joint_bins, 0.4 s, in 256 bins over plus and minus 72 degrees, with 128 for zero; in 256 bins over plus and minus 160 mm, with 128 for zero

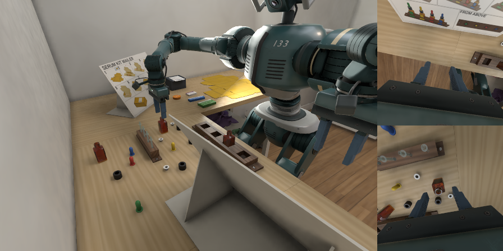R joints 99 49 -104 104 -86 81 -127, 457 -224 95, 1 0 -100, 1 -100 0, 58. L joints 93 92 -74 132 103 -104 42, 292 362 194, 1 0 -100, 0 -100 0, 47. Torso joints 362. Base. Camera 708 501 454, -41 -77 -49, -87 49 -4

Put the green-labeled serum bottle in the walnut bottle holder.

124 126 123 128 124 121 129 135 128 128 128 128 128 128 128 110 128 128 128 128
